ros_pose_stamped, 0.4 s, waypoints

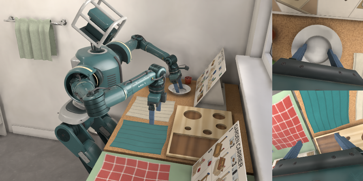R 403 -219 950, 0 0 -100, 0 100 0, 110. L 410 420 780, 33 -4 -94, -11 -99 0, 71. Base. Camera 657 -1284 1616, -28 85 -45, 95 31 0
right_pose: {position: {x: 0.4035, y: -0.2188, z: 0.9500}, orientation: {x: 0.000, y: -1.000, z: 0.000, w: 0.000}}
right_gripper: {position: 0.1100}
left_pose: {position: {x: 0.4100, y: 0.4203, z: 0.7798}, orientation: {x: 0.984, y: -0.052, z: 0.168, w: 0.011}}
left_gripper: {position: 0.0706}
base: {forward: 0.0000, left: 0.0000, turn_left: 0.000}

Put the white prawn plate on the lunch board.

right_pose: {position: {x: 0.4036, y: -0.2188, z: 0.9501}, orientation: {x: 0.000, y: -1.000, z: 0.000, w: 0.000}}
left_pose: {position: {x: 0.4109, y: 0.4152, z: 0.7999}, orientation: {x: 0.984, y: -0.052, z: 0.168, w: 0.012}}
left_gripper: {position: 0.0859}
base: {forward: -0.0001, left: -0.0001, turn_left: 0.000}
